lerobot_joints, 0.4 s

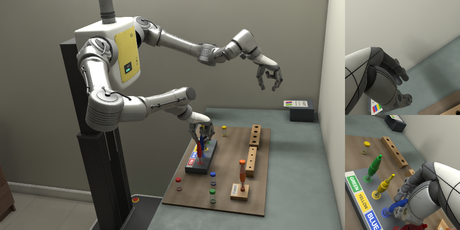R joints 46 69 -64 124 -137 50 -134, 488 -191 117, 2 1 -100, 86 50 2, 10, tips 16 32 134, 26 57 134, 6 60 132, -11 46 60. L joints 58 26 -46 94 30 -91 59, 741 60 257, 0 0 -100, -100 0 0, 28, tips 15 -29 134, 26 -72 136, 7 -73 135, -11 -44 71. Torso joints 850. Camera 770 -1354 793, -29 86 -42, 95 28 -10
{"right_j1.pos": 45.9, "right_j2.pos": 69.3, "right_j3.pos": -63.6, "right_j4.pos": 124.2, "right_j5.pos": -136.6, "right_j6.pos": 50.1, "right_j7.pos": -134.0, "right_grip.pos": 10, "right_thumb_x.pos": 15.5, "right_thumb_y.pos": 32.1, "right_thumb_z.pos": 134.3, "right_index_x.pos": 25.6, "right_index_y.pos": 56.7, "right_index_z.pos": 134.4, "right_middle_x.pos": 5.5, "right_middle_y.pos": 60.4, "right_middle_z.pos": 132.1, "right_ring_x.pos": -10.8, "right_ring_y.pos": 46.1, "right_ring_z.pos": 60.4, "left_j1.pos": 58.5, "left_j2.pos": 25.6, "left_j3.pos": -46.2, "left_j4.pos": 94.0, "left_j5.pos": 29.7, "left_j6.pos": -91.3, "left_j7.pos": 59.2, "left_grip.pos": 27, "left_thumb_x.pos": 15.0, "left_thumb_y.pos": -28.7, "left_thumb_z.pos": 134.2, "left_index_x.pos": 25.5, "left_index_y.pos": -72.3, "left_index_z.pos": 135.8, "left_middle_x.pos": 6.7, "left_middle_y.pos": -72.9, "left_middle_z.pos": 135.5, "left_ring_x.pos": -10.5, "left_ring_y.pos": -43.7, "left_ring_z.pos": 70.9, "t1.pos": 850.1}

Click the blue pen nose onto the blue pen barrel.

{"right_j1.pos": 46.0, "right_j2.pos": 69.4, "right_j3.pos": -63.5, "right_j4.pos": 124.4, "right_j5.pos": -136.4, "right_j6.pos": 50.2, "right_j7.pos": -134.0, "right_grip.pos": 31, "right_thumb_x.pos": 14.4, "right_thumb_y.pos": 23.6, "right_thumb_z.pos": 133.9, "right_index_x.pos": 25.6, "right_index_y.pos": 75.9, "right_index_z.pos": 134.5, "right_middle_x.pos": 6.6, "right_middle_y.pos": 76.3, "right_middle_z.pos": 134.2, "right_ring_x.pos": -10.8, "right_ring_y.pos": 45.1, "right_ring_z.pos": 66.4, "left_j1.pos": 58.4, "left_j2.pos": 25.6, "left_j3.pos": -46.2, "left_j4.pos": 94.1, "left_j5.pos": 29.6, "left_j6.pos": -91.3, "left_j7.pos": 59.2, "left_grip.pos": 27, "left_thumb_x.pos": 15.1, "left_thumb_y.pos": -28.4, "left_thumb_z.pos": 134.2, "left_index_x.pos": 25.5, "left_index_y.pos": -72.2, "left_index_z.pos": 135.8, "left_middle_x.pos": 6.7, "left_middle_y.pos": -72.1, "left_middle_z.pos": 134.9, "left_ring_x.pos": -10.6, "left_ring_y.pos": -43.8, "left_ring_z.pos": 70.6, "t1.pos": 850.7}
